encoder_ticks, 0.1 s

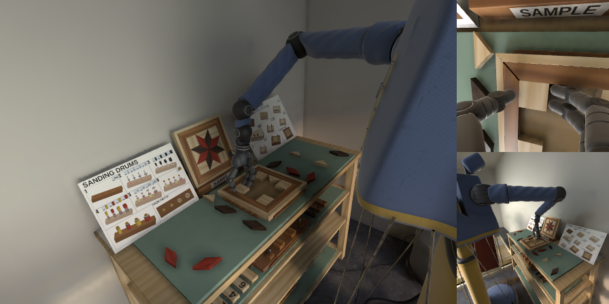R joints 90 37 -120 109 -50 -9 -98, 675 -135 52, 5 18 -98, -24 -95 -19, 62, tips 0 -43 170, 15 41 171, -15 41 171. Torso joints 882. Camera 132 752 773, 49 -74 -46, -86 -51 -10
3069,2473,678,3294,1478,1945,934,62,0,-43,170,15,41,171,-15,41,171,882

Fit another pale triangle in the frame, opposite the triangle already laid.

3078,2476,682,3301,1470,1950,940,64,0,-45,172,15,43,174,-15,44,174,882
